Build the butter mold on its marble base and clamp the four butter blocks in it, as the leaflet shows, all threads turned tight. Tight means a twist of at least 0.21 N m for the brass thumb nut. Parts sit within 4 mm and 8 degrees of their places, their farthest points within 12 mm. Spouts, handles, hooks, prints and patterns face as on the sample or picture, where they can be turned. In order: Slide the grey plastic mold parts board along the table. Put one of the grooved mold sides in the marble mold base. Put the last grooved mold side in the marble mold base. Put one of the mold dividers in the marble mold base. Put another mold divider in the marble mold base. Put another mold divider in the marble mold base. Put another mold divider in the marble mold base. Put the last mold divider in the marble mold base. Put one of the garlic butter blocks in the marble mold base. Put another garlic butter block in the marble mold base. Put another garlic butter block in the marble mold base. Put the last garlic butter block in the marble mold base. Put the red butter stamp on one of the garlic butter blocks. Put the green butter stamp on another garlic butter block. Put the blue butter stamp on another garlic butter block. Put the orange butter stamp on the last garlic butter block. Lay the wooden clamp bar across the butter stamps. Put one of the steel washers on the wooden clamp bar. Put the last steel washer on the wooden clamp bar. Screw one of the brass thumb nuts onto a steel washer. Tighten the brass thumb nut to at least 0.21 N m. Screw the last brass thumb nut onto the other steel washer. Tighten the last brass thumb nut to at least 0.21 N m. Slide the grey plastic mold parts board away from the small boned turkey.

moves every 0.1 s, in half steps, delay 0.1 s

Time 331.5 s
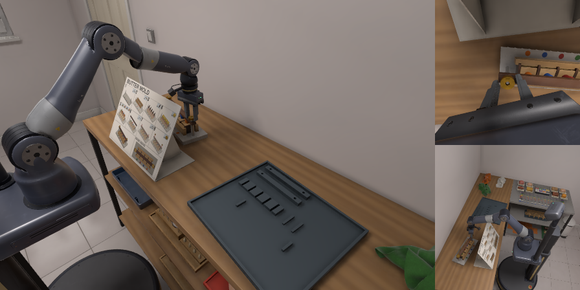C535 R471638491500600500409500541037e418544436

R499498497500382500500
R499498497500382500500
R499498497500382500500
R499498497500380500500
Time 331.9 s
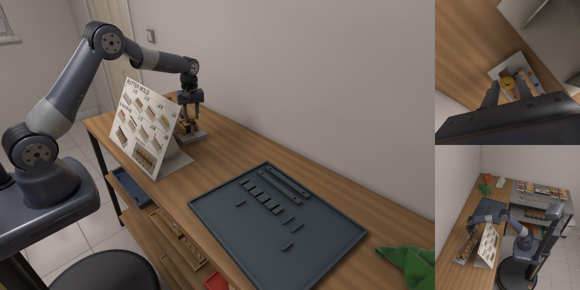C535 R471638491500600499406500465037e418544436

R501498498502380501500
R501498498502380501500
R499500497501382498500
R498498499501384498500
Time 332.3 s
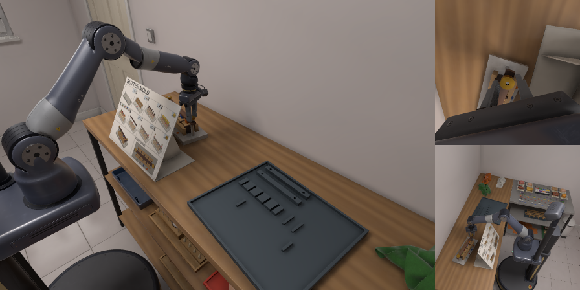C535 R472638491500600500469500405037e418544436

R498498499500380500500
R499498497500388500500
R499498497500430500500
R499498497500476500500
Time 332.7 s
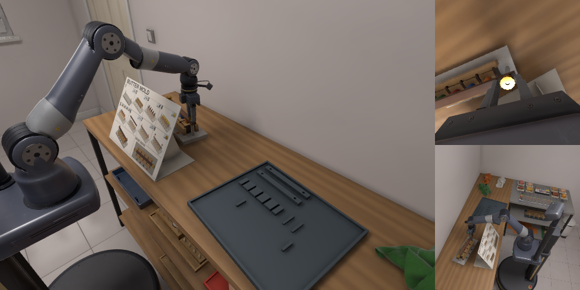C535 R472638491500600500549499413037e418544436

hold
hold
R499498497501546498482
R499498497501592498500
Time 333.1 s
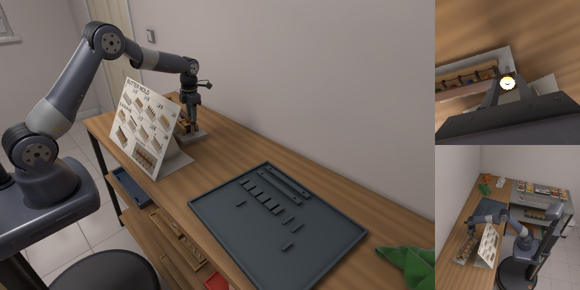C535 R472639491501600499541499409032e418544436

R499498497502610501500
R501498498502610501500
R501498498500610500500
R499498497500612500500
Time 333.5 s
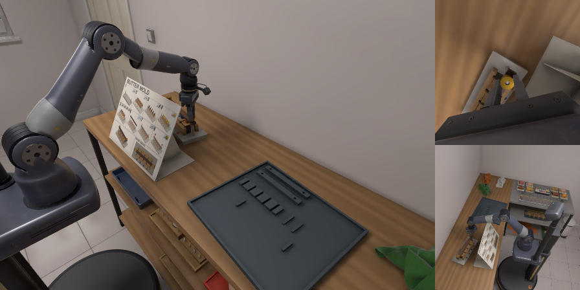C535 R471639491501600499471500404027e418544436

R499498497503610499500
R499498496500610500490
R499496496500610500500
R499496496500610500500
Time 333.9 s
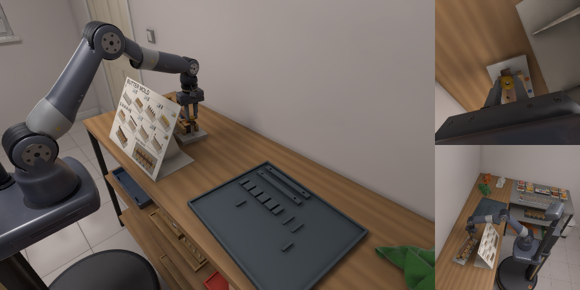C535 R472639491500600500409500458027e418544436

R499496496500610500500
R499496496500610500500
R499496496500610500500
R499496496500612500500
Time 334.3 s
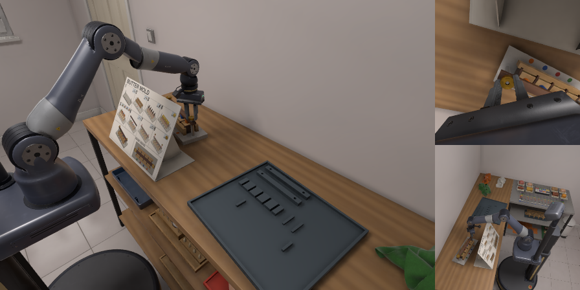C535 R472639491500600500408501538027e418544436

R499496496500610500500
R497496497501608498500
R497496497501610498500
R497496497500610500500
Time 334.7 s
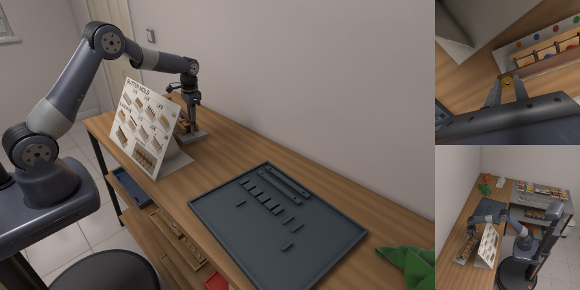C535 R472639491501600500476501597027e418544436

R497496497502612501500
R497496497502612501500
R499496497502610501500
R499496497502612501500
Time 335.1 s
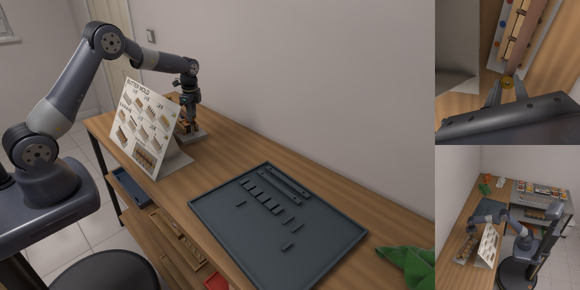C535 R472639491501600499548500588027e418544436

R499496497502610501500
R499496497502610501500
R499496497501610498500
R499496497501610498500
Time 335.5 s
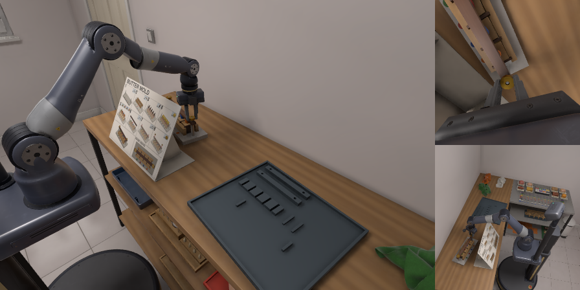C535 R472639491500600499599500514027e418544436

R499496497501610498500
R499496497501602498500
R499496497501564498500
R499496497501522498500
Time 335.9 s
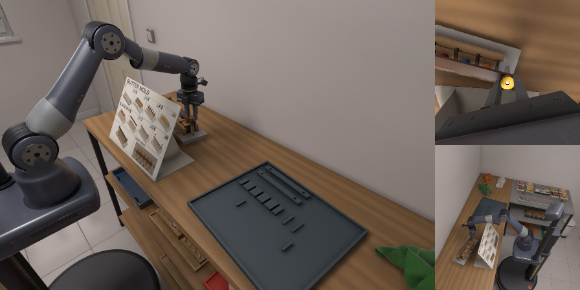C535 R472639491500600500587499450027e418544436

hold
R499496497500500500500
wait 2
R499496497500450500510
R499496497500400500500
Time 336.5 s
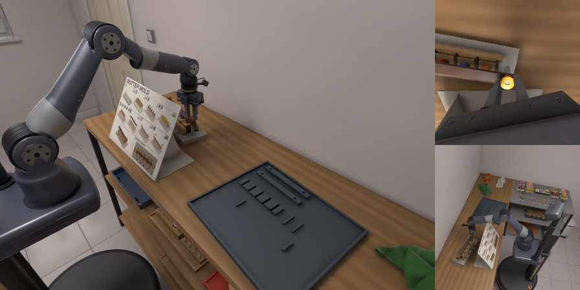C535 R472639491501600500587499451027e418544436

R499496497500384500500
R501500498500382500500
R501500498500380500500
R499500497500380500500
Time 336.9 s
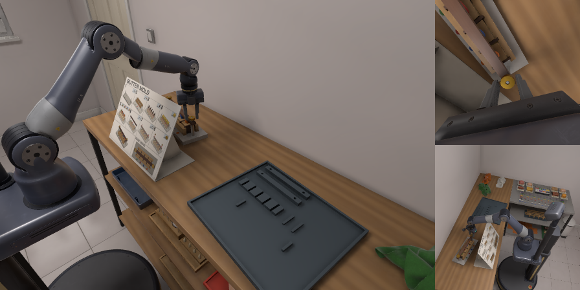C535 R472639491501600500593499536037e418544436

R499498497500382500500
R498498499500380500500
R498498499500382500500
R499498497502382501500
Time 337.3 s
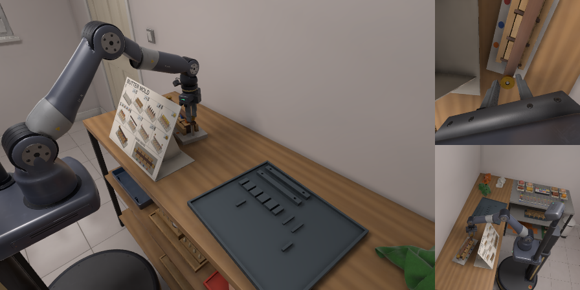C535 R472639491500600500519500598037e418544436

R499498497502382501500
R499498497501382498500
R499500497501380498500
R499498497500380500500
